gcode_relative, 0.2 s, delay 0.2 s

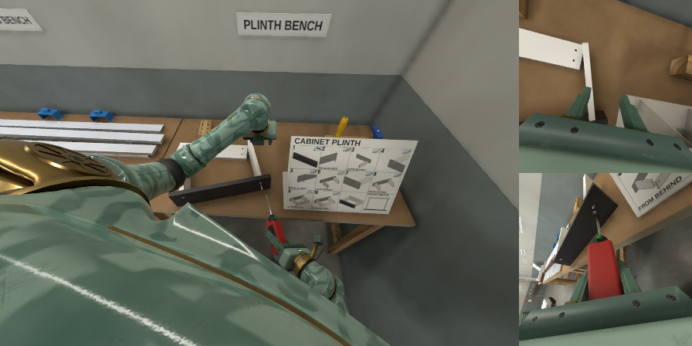R 266 92 57, 32 84 -44, 54 -54 -65, 42. L 499 299 202, 40 14 -91, 48 -87 7, 52. Base. Head 33 54. Camera 92 40 670, 49 32 -81, 55 -83 0

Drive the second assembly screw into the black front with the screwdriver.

T1 G91 G1 X0.0 Y0.0 Z0.0 A0.0 B0.0 C0.0 S31.6
T2 G91 G1 X1.4 Y5.3 Z-22.3 A0.4 B1.3 C5.1 S51.7
